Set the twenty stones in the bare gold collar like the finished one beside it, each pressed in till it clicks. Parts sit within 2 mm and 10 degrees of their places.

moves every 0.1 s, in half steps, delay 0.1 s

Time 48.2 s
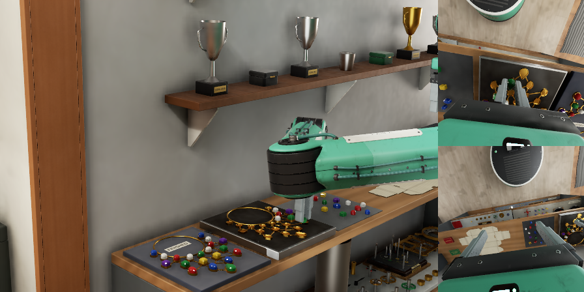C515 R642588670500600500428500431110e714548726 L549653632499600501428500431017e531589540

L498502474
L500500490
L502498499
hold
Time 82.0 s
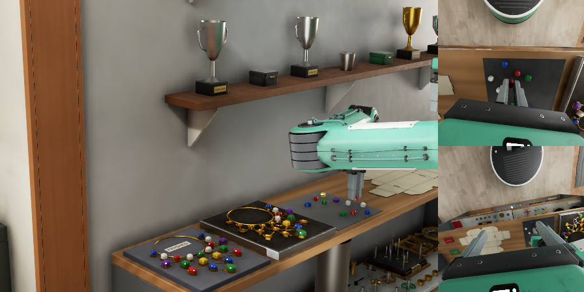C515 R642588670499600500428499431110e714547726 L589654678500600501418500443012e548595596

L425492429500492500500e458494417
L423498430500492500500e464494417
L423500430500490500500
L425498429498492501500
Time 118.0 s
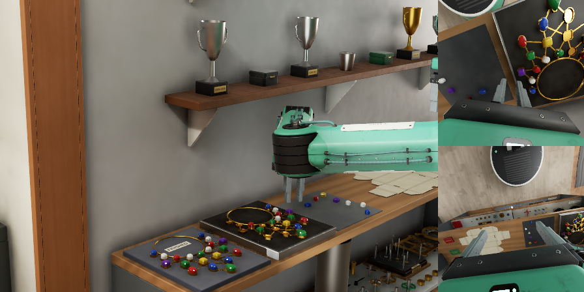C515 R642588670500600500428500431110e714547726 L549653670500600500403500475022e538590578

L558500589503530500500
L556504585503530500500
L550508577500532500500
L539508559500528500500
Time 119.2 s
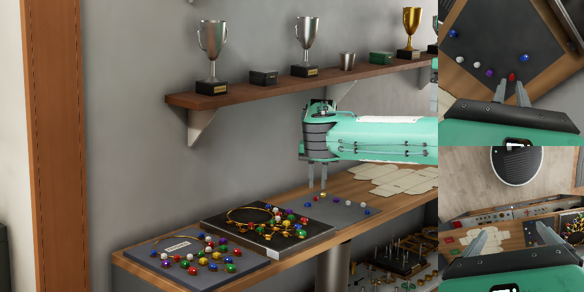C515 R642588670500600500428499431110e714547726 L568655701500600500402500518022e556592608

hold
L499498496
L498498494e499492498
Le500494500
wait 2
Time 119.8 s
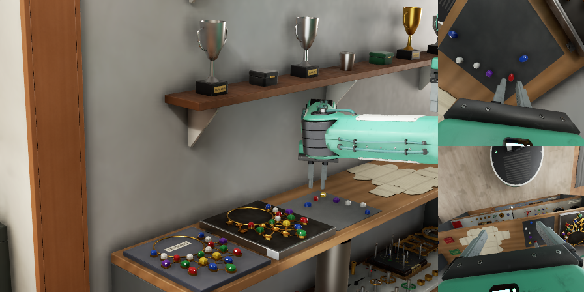C515 R642588670500600500428499431110e714547726 L568655701500600500402500518022e556591608

L502516499
L502532499
L500532497
L499522498
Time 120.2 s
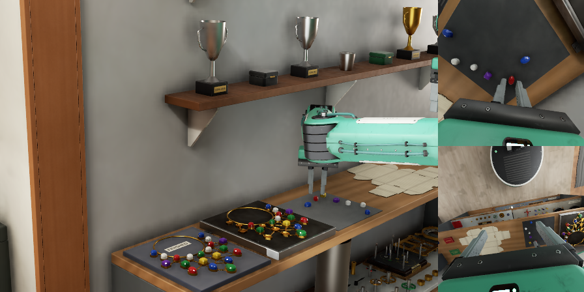C515 R642588670500600500428499431110e714547726 L568660701501600500402501518022e556593608

L500514497
L500508497
hold
L500498497
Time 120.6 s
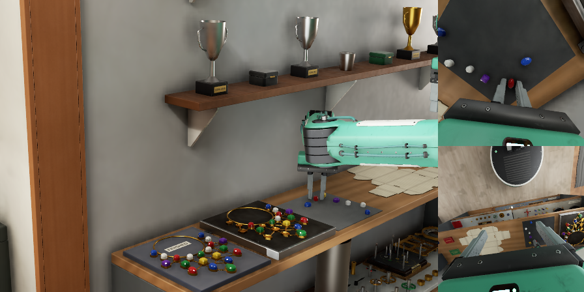C515 R642588670500600500428499431110e714547726 L568663701500600500402500518022e557595608

L500496497500500500478
hold
hold
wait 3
L499484496
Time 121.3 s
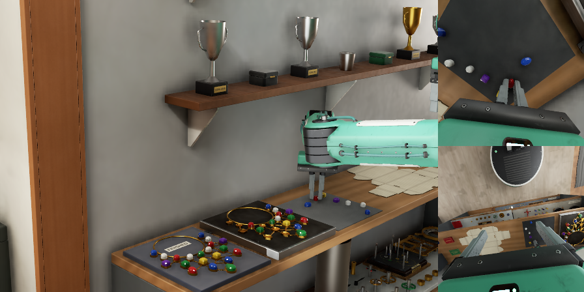C515 R642588670500600500428499431110e714547726 L568663701500600500402500518012e557595609

L497468490500498500500
L489454476500488500500
L482452459500478500500
L468460434500472500500e453478440
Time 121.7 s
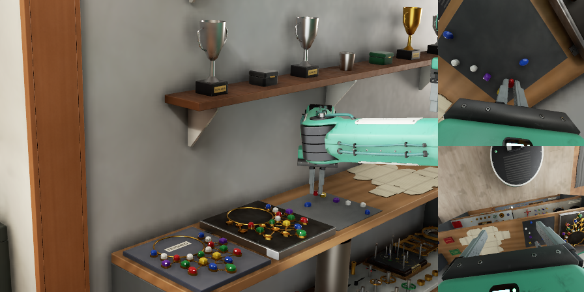C515 R642588670499600500428499431110e714547726 L567657699500600500401500514012e554593606

L458476417500472500500
L454490407500472500500
L455498406500472500500
L455500406500474500500
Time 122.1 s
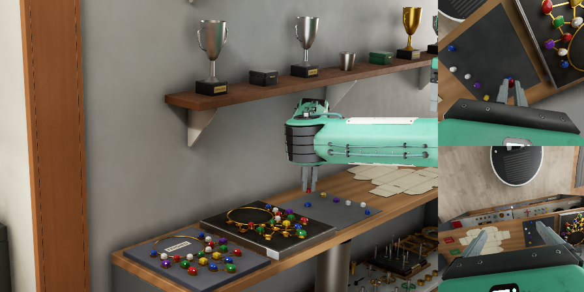C515 R642588670499600500428499431110e714547726 L558652682500600501400500492012e543590590

L452498406499472498500e466496411
L454498407499472498500
L455498406500472500500
L455500406498472501500
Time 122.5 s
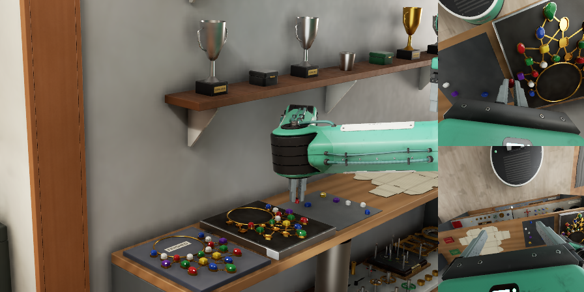C515 R642588670499600500428499431110e714547726 L548652662500600501404500472012e535589569

L454498407498472501500
L455498409500472500500e490490410
L456500408500472500500
L458500414500474500500
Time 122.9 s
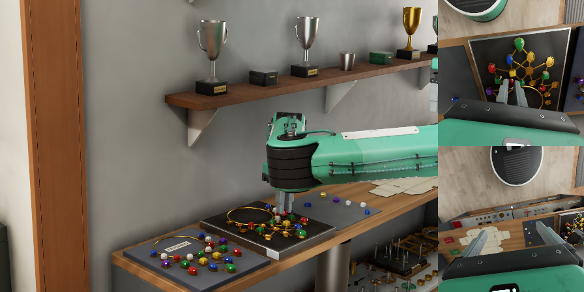C515 R642588670500600500428500431110e714548726 L537652641500600501413500451012e531589548

L462504421499474498500
L471506437499474498500
L481504457498478501500
L489500476498486501500
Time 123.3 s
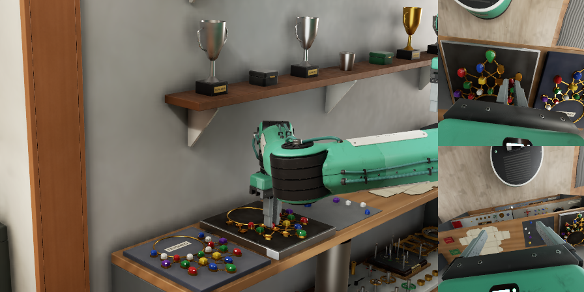C515 R642588670500600500428500431110e714548726 L529653624501600501424501435012e532588531

L497498490
hold
hold
hold
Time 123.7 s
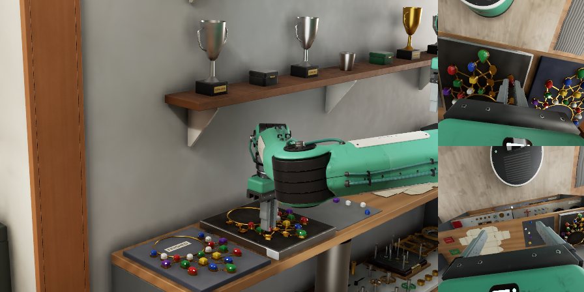C515 R642588670500600500428500431110e714548726 L527653621500600500429500430012e532588528

hold
L503498500
L504498502
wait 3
L503508500
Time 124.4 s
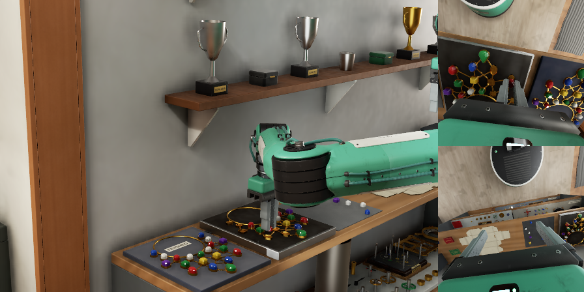C515 R642588670500600500428500431110e714548726 L527653621500600500429500430012e532588528

L503516500
L500516500
L500512500
L502508499
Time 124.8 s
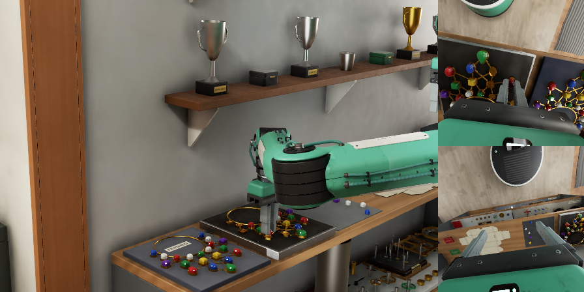C515 R642588670500600500428500431110e714548726 L527656622500600500428500430012e533589529

L502502499501500502510
L503498500501500502506
hold
L502498499
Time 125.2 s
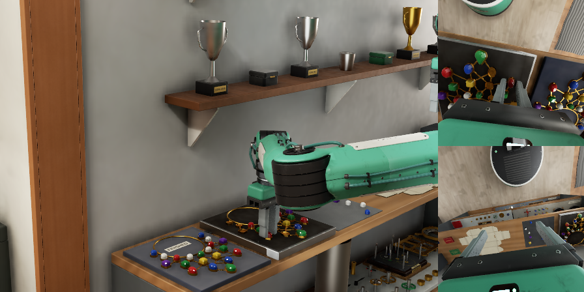C515 R642588670500600500428500431110e714548726 L527657622500600500428500430018e533590529

L502498499
hold
L502494499
L502486499
L502480499
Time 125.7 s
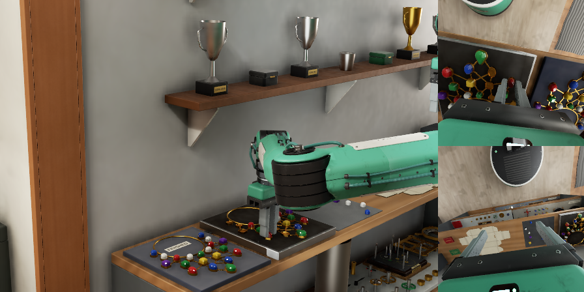C515 R642588670500600500428500431110e714548726 L527657621500600500428500430018e533590529

L503484500
L503492500
hold
L502496499500500500482
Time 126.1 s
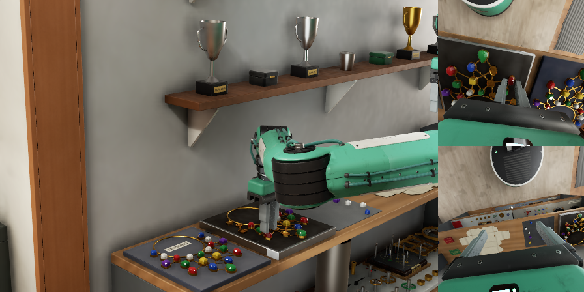C515 R642588670500600500428500431110e714548726 L527655622499600500428500430018e533589528

hold
hold
hold
L502500499
L502504499e499498506
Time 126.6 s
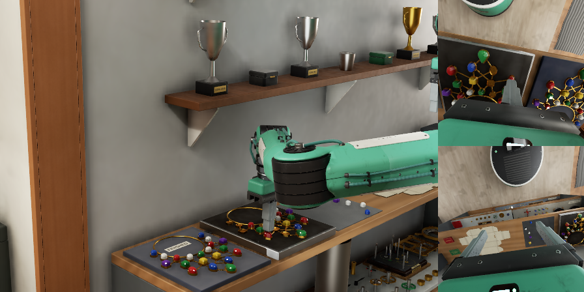C515 R642588670500600500428500431110e714548726 L527654621500600500428500430000e533589528

L503508500e499498506
L503510500
L502512499
L502516499
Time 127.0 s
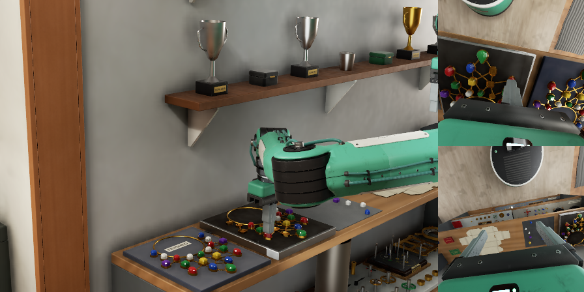C515 R642588670500600500428500431110e714547726 L527656622499600501428500430000e532589529

L502518499
L502518499
hold
hold
L502508499
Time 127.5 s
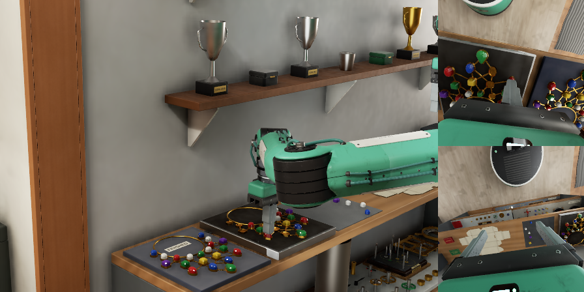C515 R642588670499600500428500431110e714547726 L527656621499600501429500430000e533589529

L502498499
L502490499
L505482504500498500523
L517482522500494500500
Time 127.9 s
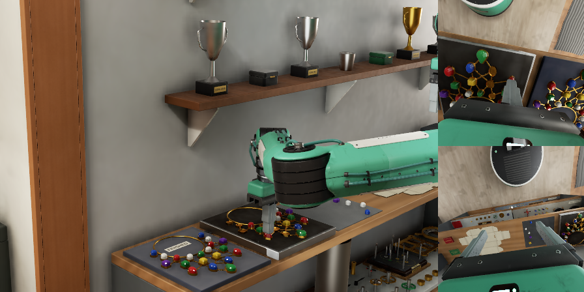C515 R642588670500600500428500431110e714548726 L527656622500600500428500430000e532589529

L529488549500492500500
L540494570500490500500
L546496583500490500500e496504585
L550498587500490500500e500502590
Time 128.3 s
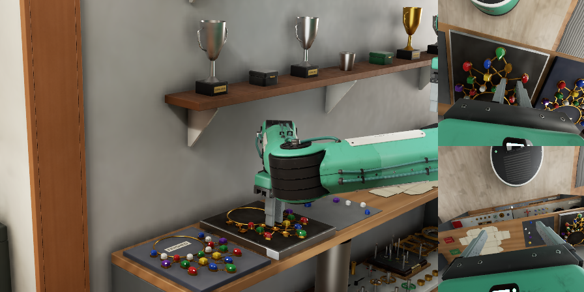C515 R642588670500600500428500431110e714547726 L532653631500600500433500426023e532590538

L549496586501488502500
L549496586501488502500
L549498586502490499500
L549500586502490499500
